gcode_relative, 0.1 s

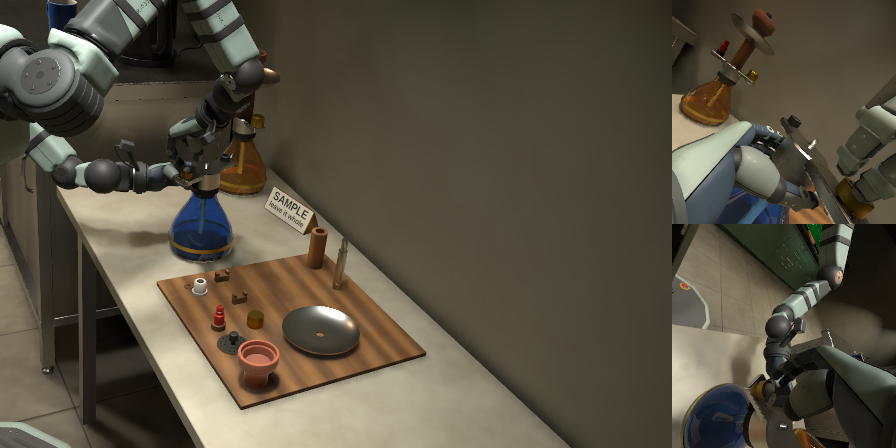R 409 -228 214, 18 -1 -98, 1 100 0, 18, tips 12 24 105, 20 55 105, 6 56 105, -8 35 48. L 469 -235 157, -1 -100 -1, -100 1 0, 69, tips 13 1 105, 18 -80 106, 3 -81 105, -10 -81 102. Base. Camera -751 -937 834, 84 28 -46, 39 -91 15

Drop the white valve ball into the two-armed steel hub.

T1 G91 G1 X-5.4 Y-8.9 Z5.6 A-0.3 B0.5 C0.0 S30.0
T1 M100 (thumb) -0.8 2.2 -0.3
T1 M100 (middle) 0.0 -1.5 0.0
T1 M100 (ring) 0.0 -0.3 1.7
T2 G91 G1 X0.0 Y0.0 Z0.0 A0.0 B0.0 C0.0 S62.8
T2 M100 (index) 0.0 2.7 -0.3
